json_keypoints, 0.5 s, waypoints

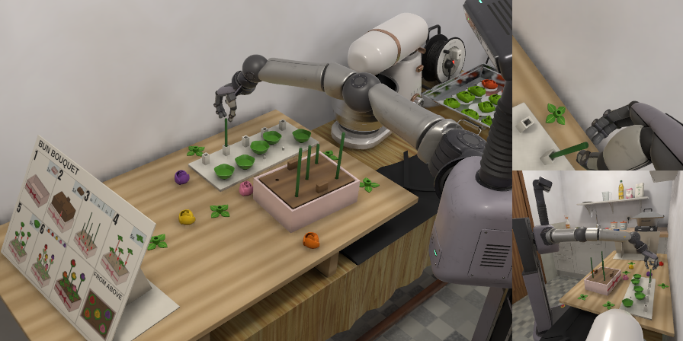R 594 -565 261, 0 1 -100, 76 -65 0, 18, tips 13 24 105, 20 55 105, 6 54 106, -8 34 55. Base. Camera 408 902 1167, 6 -80 -59, -100 -8 2
{"arm": {"points": [594.3, -565.3, 380.6, 580.2, -552.5, 260.6, 608.8, -576.8, 260.5], "thumb": [12.9, 24.1, 104.7], "index": [20.0, 54.5, 105.5], "middle": [5.7, 54.0, 105.8], "ring": [-8.2, 34.1, 55.4]}, "base": [0.0, 0.0, 0.000]}

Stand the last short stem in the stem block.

{"arm": {"points": [594.9, -566.0, 354.1, 587.7, -558.6, 234.2, 603.0, -571.5, 234.1], "thumb": [13.0, 33.4, 104.7], "index": [20.1, 43.1, 105.7], "middle": [5.8, 41.5, 106.0], "ring": [-8.2, 33.8, 55.1]}}
